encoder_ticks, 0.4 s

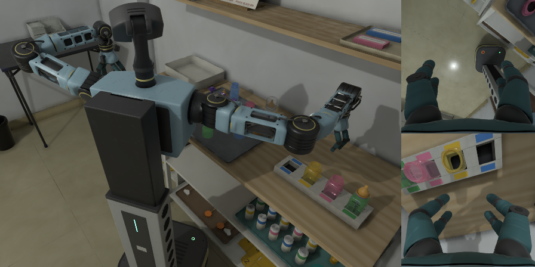R joints 89 104 -86 82 90 -93 -66, 294 -656 186, 1 1 -100, 73 69 1, 63, tips 19 -40 131, 19 40 131, -19 40 131, -19 -40 131. L joints 21 107 -2 128 -65 94 -54, 323 336 293, 0 1 -100, 0 -100 -1, 112, tips 19 66 131, 19 -66 131, -19 -66 131, -19 66 131. Torso joints 721. Base. Camera -663 -435 893, 74 25 -62, 32 -95 0
3060,3237,1071,2980,3072,989,1297,63,19,-40,131,19,40,131,-19,40,131,-19,-40,131,2284,3268,2022,3509,1305,3123,1432,112,19,66,131,19,-66,131,-19,-66,131,-19,66,131,721,0,0,2048

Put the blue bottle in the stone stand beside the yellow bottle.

3060,3240,1069,2977,3073,991,1291,64,19,-40,131,19,40,131,-19,40,131,-19,-41,131,2295,3270,2018,3517,1309,3124,1438,112,19,66,131,19,-66,131,-19,-66,131,-19,66,131,721,63,57,2129
